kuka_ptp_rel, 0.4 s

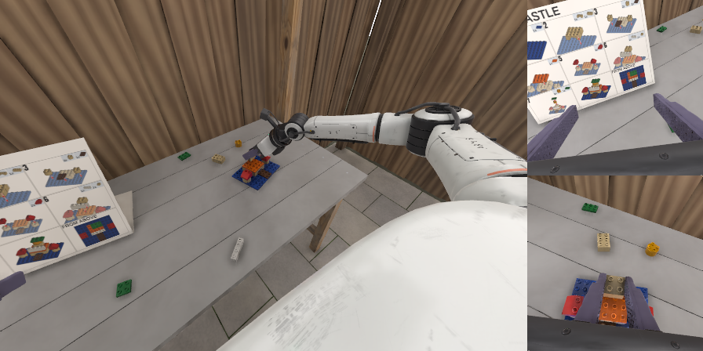R joints 70 58 -89 82 -103 28 6, 656 -324 79, 66 27 -71, 38 -93 0, 31. L joints 1 34 20 129 -127 83 -7, 486 324 190, 72 -26 -64, -34 -94 0, 128. Torso joints 309. Base. Camera 137 -45 560, 58 -39 -72, -55 -83 0

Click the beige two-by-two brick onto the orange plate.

R: PTP_REL {A1 -0.39, A2 -0.28, A3 0.00, A4 -0.49, A5 0.46, A6 -0.33, A7 -0.63}
R: GRIP(20.7)
